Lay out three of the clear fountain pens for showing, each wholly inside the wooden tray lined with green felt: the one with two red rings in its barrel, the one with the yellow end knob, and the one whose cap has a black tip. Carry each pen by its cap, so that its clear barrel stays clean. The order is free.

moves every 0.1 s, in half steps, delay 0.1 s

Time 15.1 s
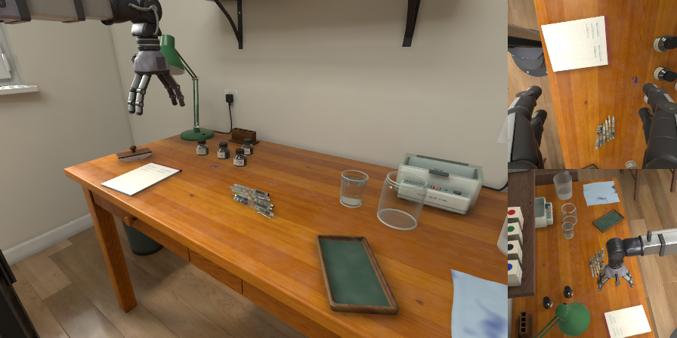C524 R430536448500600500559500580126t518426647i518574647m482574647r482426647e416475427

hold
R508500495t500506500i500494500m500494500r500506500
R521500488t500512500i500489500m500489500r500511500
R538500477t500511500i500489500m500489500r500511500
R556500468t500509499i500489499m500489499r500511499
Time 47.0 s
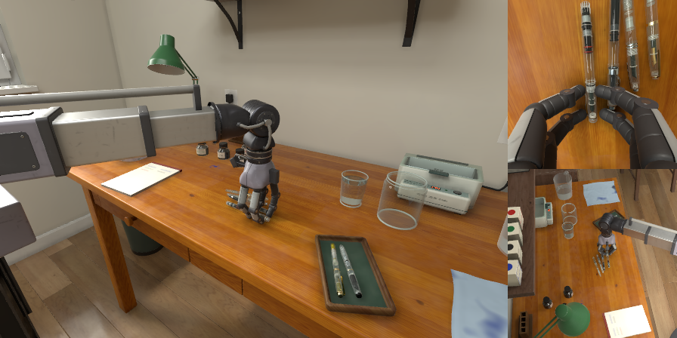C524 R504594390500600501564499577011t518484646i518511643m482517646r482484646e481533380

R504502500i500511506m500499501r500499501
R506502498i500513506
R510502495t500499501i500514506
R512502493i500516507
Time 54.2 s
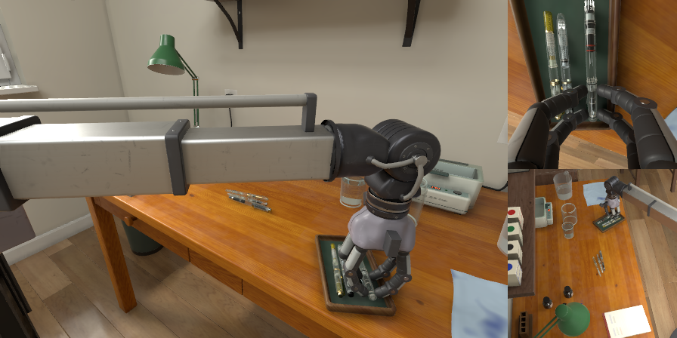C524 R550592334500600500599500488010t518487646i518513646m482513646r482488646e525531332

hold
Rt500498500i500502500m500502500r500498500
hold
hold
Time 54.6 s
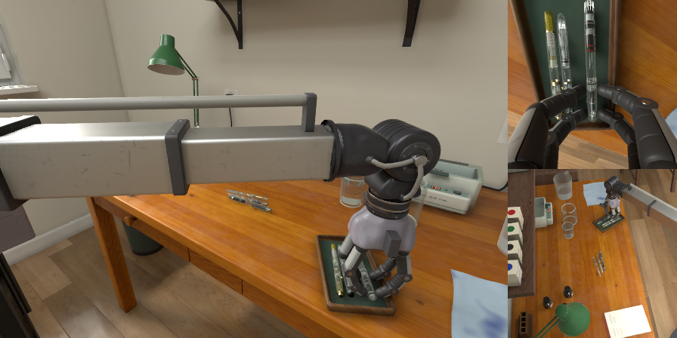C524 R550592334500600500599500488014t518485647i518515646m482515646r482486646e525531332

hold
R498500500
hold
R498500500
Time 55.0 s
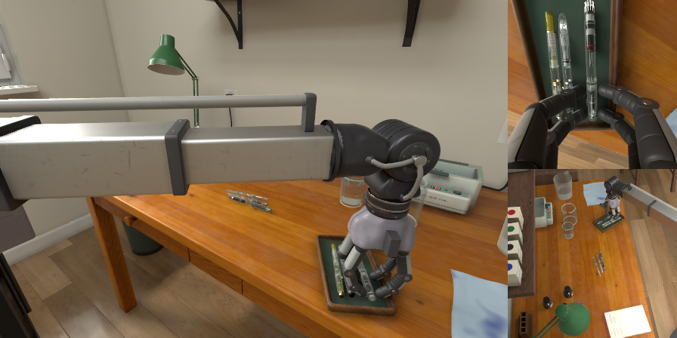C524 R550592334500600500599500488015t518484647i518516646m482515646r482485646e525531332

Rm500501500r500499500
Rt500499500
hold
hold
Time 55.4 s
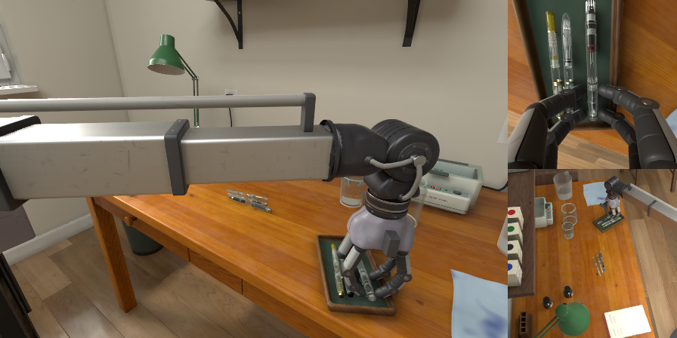C524 R550592334500600500599500488016t518484647i518516646m482516647r482484646e525531332

R500496502
R500482500e498482500
R500464500e498466500
R500448500e498454500
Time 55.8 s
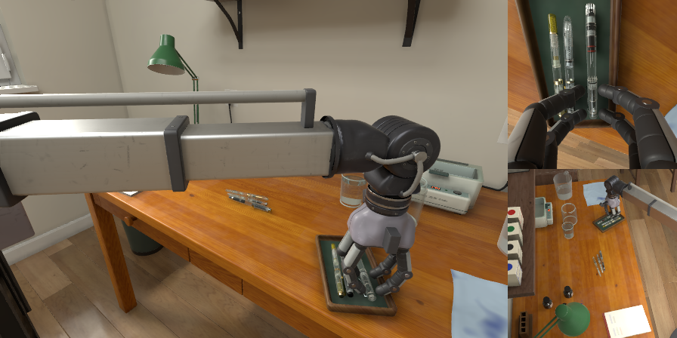C524 R550590334500600500599500488016t518484647i518516646m482516647r482484646e525530332

R500444500e498454500
R500444500e498454500
R500450500e498454500
R500464500e498464500
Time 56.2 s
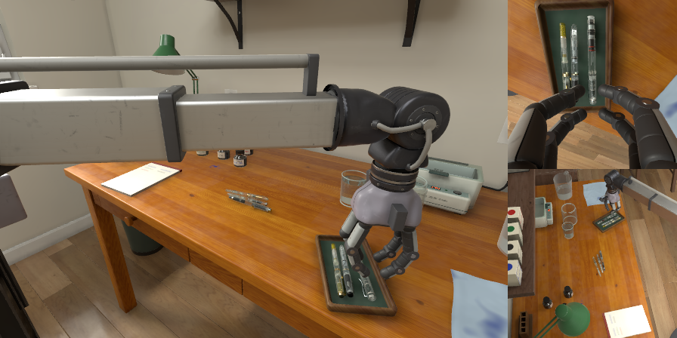C524 R550580334500600500599500488016t518484647i518516646m482516647r482484646e525520332

R500484500
hold
hold
hold
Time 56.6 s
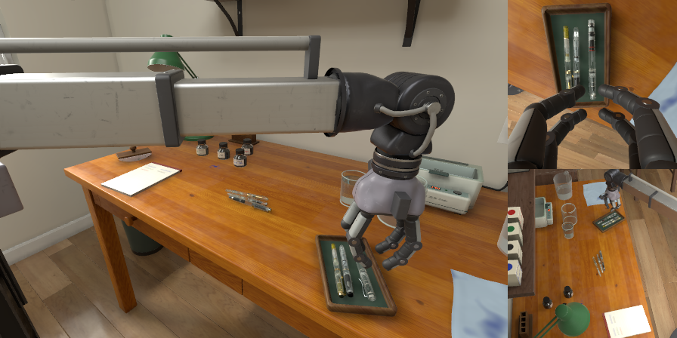C524 R550577334500600500599500488016t518484647i518516646m482516647r482484646e525515332

hold
R478500500t500496500i500505500m500505500r500495500
R452500497t500490500i500511500m500510500r500489500
R423500496t500485500i500516500m500515500r500484500
R409500495t500483500i500518500m500518500r500482500
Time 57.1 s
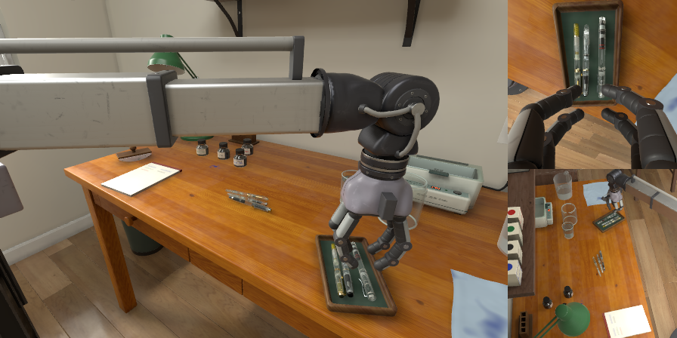C524 R543577333500600500599500488029t518477647i518522646m482522647r482478646e520515332

R417500496t500487500
R438500496i500508500r500492500
R466500498
hold
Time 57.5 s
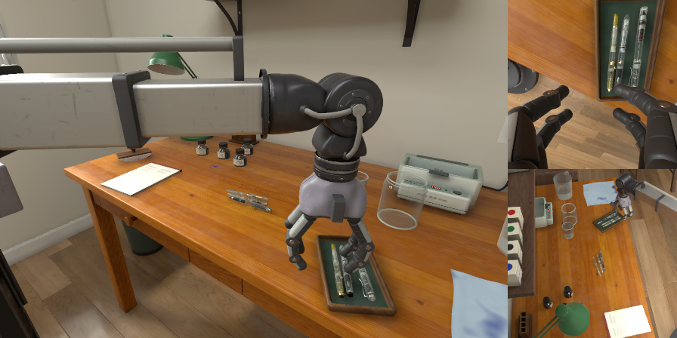C524 R528577332500600500599500488059t518462647i518537646m482537647r482463646e504515331

hold
hold
hold
hold
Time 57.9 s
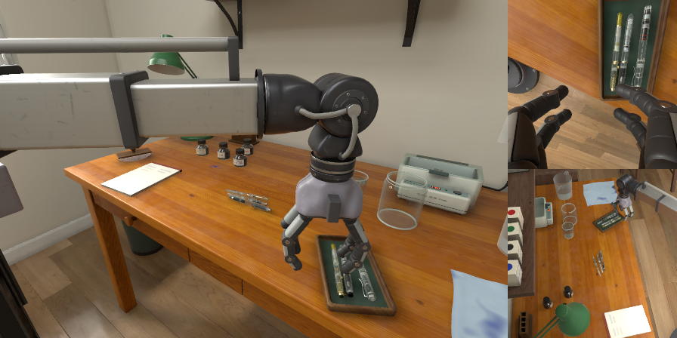C524 R527577332500600500599500488060t518462647i518538646m482537647r482462647e502515331

hold
R500500500
hold
hold
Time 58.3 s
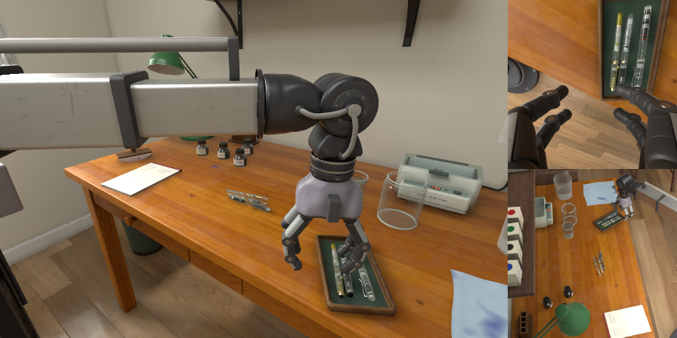C524 R527577333500600500599500488060t518462647i518538646m482537647r482462647e502515331

hold
hold
hold
hold
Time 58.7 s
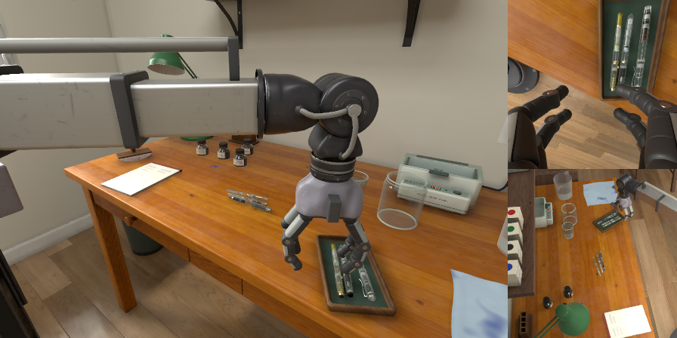C524 R527577333500600500599500488060t518462647i518538646m482537647r482462647e502515331

done
